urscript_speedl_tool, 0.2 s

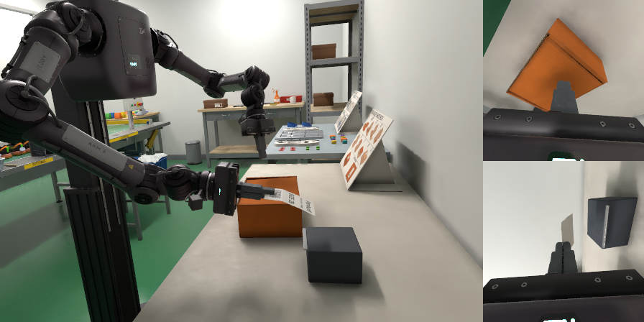R 45 241 674, 98 14 -14, -14 99 2, 0. L 55 240 1060, 9 93 -35, 88 9 47, 0. Base. Camera 1224, -2 23 97, 100 7 0

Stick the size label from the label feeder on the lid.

speedl(in_tool([0.000, 0.000, 0.000, 0.00, 0.00, 0.00]), a=5) # right
rq_move(255) # right
speedl(in_tool([0.000, 0.000, 0.000, 0.00, 0.00, 0.00]), a=5) # left
rq_move(254) # left
set_base([0.000, 0.000, 0.00])
